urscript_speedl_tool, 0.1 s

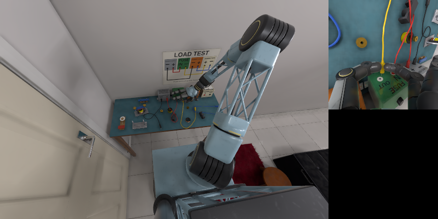R 170 821 650, -54 84 -9, -83 -55 -10, 4, tips 0 -16 158, 30 126 156, 0 11 160, -30 126 156. Camera 1665, 0 83 56, 100 0 0

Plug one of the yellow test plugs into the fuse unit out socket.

speedl(in_tool([-0.009, -0.010, 0.016, 0.00, 0.00, 0.00]), a=5)
rq_move(255)
set_thumb([0.000, 0.000, 0.000])
set_index([0.000, 0.000, 0.000])
set_middle([0.000, 0.000, 0.000])
set_ring([0.000, 0.000, 0.000])
